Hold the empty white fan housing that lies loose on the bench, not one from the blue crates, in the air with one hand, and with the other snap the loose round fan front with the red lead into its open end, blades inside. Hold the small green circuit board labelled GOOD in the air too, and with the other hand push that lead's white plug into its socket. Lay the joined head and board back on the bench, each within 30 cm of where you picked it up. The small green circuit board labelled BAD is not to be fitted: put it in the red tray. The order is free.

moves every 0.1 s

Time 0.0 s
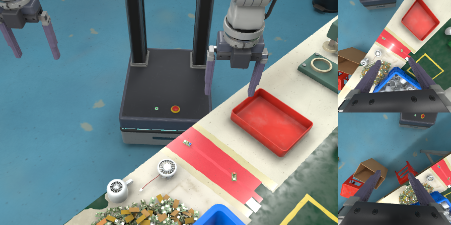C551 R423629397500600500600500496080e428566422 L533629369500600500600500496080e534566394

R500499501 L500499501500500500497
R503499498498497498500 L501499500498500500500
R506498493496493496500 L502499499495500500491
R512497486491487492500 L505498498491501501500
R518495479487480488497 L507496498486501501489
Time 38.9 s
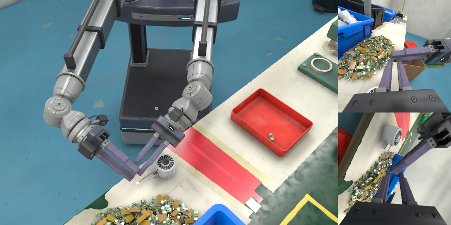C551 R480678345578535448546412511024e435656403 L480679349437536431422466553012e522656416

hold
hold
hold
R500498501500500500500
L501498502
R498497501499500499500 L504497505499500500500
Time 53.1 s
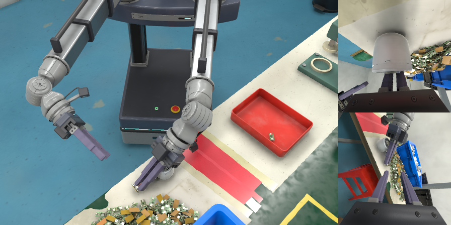C551 R460680359572538442497418443035e421656419 L481699348441568456559500420006e521656400

hold
L500498500
hold
hold
R501500499
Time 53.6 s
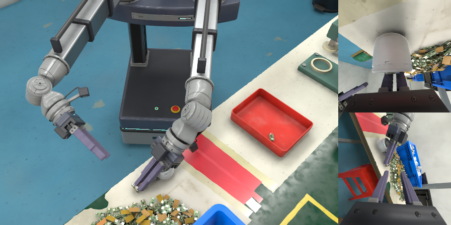C551 R460680359572537442497418443035e421656419 L481699348441568457559500420006e521656399

hold
hold
R500500500500500500500
hold
L500497500499500501514
hold
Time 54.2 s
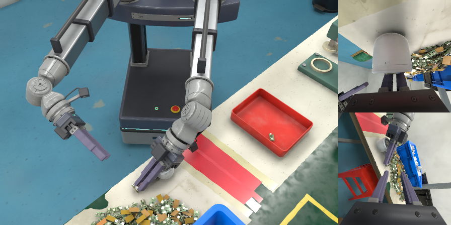C551 R460680358572538442497418443035e421656419 L481699348441568457559500420006e521656399

hold
hold
hold
hold
hold
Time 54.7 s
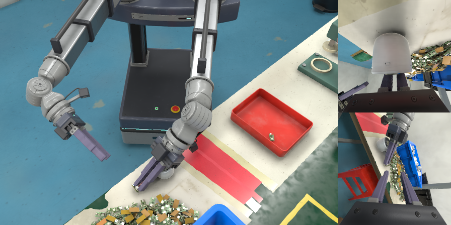C551 R461680358572538442497418443035e421656419 L481699348441568457559500420012e521656400

hold
hold
L501498501
L501498501
L501496502499500501500
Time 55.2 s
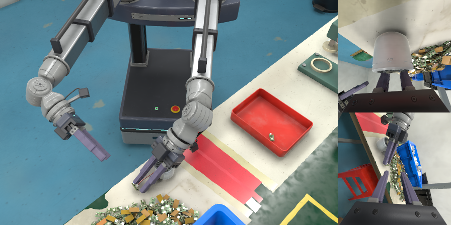C551 R461680358572538442497418442035e421656419 L481699348441568456559500420020e521656400

L502493502498500503503
L505487504496500505500
L508480506493500509514
L512469509490500513500
L514461510488500516520
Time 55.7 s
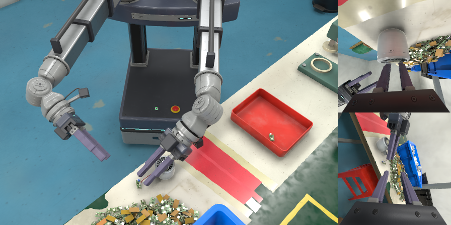C551 R460680358572538442497418443035e421656419 L484690350432554450559500420022e527656405

L513463510489500515500
L509470507491500512500
L504482504
hold
hold
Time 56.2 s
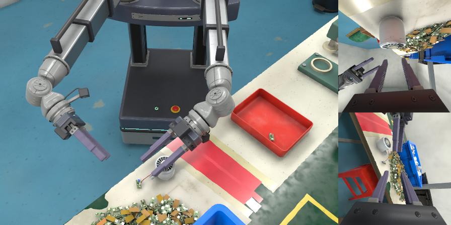C551 R460680358572538442497418443035e421656419 L487681352426539445559500420040e534656412

hold
hold
hold
hold
hold
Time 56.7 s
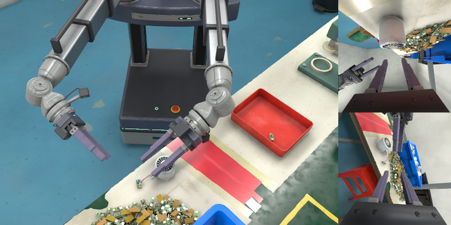C551 R461680358572538442497418443035e421656419 L487681352426539445559500420040e535656412

hold
hold
hold
hold
hold
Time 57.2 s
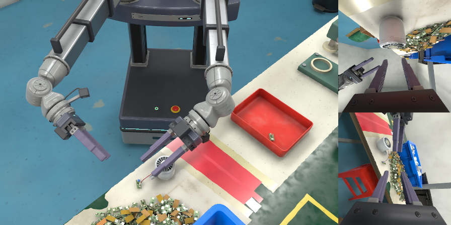C551 R461680358572538442497418443035e421656419 L487681352426539445559500420040e535656412

done
